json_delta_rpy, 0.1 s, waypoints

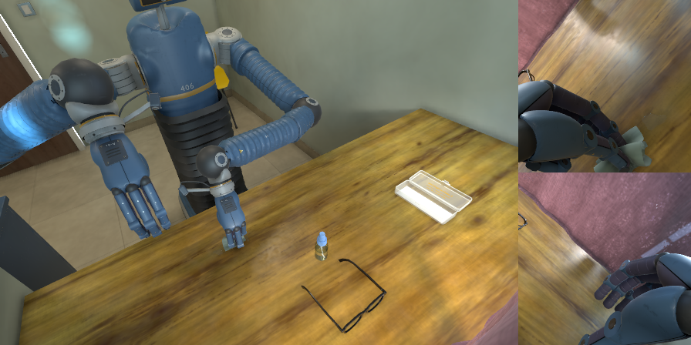R 880 -283 300, 0 0 -100, 100 0 0, 70, tips 15 -1 143, 23 84 142, 6 84 142, -10 85 137. L 809 -142 17, -5 1 -100, -99 10 5, 0, tips 15 -33 144, 23 -48 142, 6 -48 142, -10 -36 57. Camera 1292 -245 660, -70 31 -65, 49 86 -11

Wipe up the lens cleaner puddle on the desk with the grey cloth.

{"right": {"position": {"x": 0.3, "y": -0.7, "z": -0.1}, "rotation": {"roll": 0.2, "pitch": 0.0, "yaw": -0.7}, "thumb": {"thumb_x": -0.2, "thumb_y": -0.3, "thumb_z": -0.6}, "index": {"index_x": 0.0, "index_y": 0.2, "index_z": 0.0}, "middle": {"middle_x": 0.0, "middle_y": 0.1, "middle_z": 0.0}, "ring": {"ring_x": 0.0, "ring_y": 0.1, "ring_z": 0.0}}, "left": {"position": {"x": -11.6, "y": -5.4, "z": -2.9}, "rotation": {"roll": 0.2, "pitch": 0.2, "yaw": -0.3}, "thumb": {"thumb_x": 1.2, "thumb_y": -12.1, "thumb_z": -1.0}, "index": {"index_x": -1.4, "index_y": 5.5, "index_z": -2.3}, "middle": {"middle_x": -0.3, "middle_y": 5.4, "middle_z": -2.4}, "ring": {"ring_x": 0.0, "ring_y": 0.0, "ring_z": -0.1}}}
